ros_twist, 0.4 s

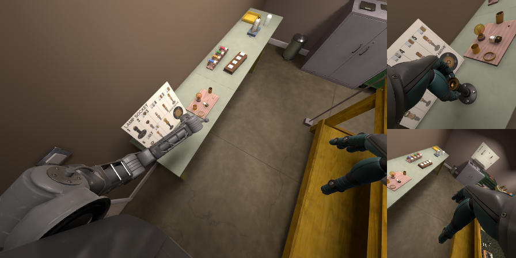R 421 -184 1467, 0 0 -100, 100 0 0, 96, tips 15 -12 123, 21 106 124, 4 106 125, -13 107 122. L 513 288 978, -1 -1 -100, -43 -90 1, 40, tips 15 -20 124, 24 -74 125, 7 -74 126, -10 -40 66. Base. Camera 210 35 1748, 35 24 -91, 57 -82 0

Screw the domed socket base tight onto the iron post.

right_twist: {linear: {x: 0.000, y: 0.000, z: 0.000}, angular: {x: 0.00, y: 0.00, z: 0.00}}
right_gripper: {position: 0.096}
right_thumb: {thumb_x: 0.000, thumb_y: 0.000, thumb_z: 0.000}
right_index: {index_x: 0.000, index_y: 0.000, index_z: 0.000}
right_middle: {middle_x: 0.000, middle_y: 0.000, middle_z: 0.000}
right_ring: {ring_x: 0.000, ring_y: 0.000, ring_z: 0.000}
left_twist: {linear: {x: 0.001, y: 0.002, z: 0.000}, angular: {x: 0.00, y: 0.00, z: -0.61}}
left_gripper: {position: 0.020}
left_thumb: {thumb_x: 0.002, thumb_y: -0.016, thumb_z: -0.002}
left_index: {index_x: 0.000, index_y: 0.007, index_z: -0.001}
left_middle: {middle_x: -0.001, middle_y: 0.010, middle_z: -0.004}
left_ring: {ring_x: 0.000, ring_y: -0.001, ring_z: -0.003}
cmd_vel: {linear: {x: 0.000, y: 0.000}, angular: {z: 0.000}}
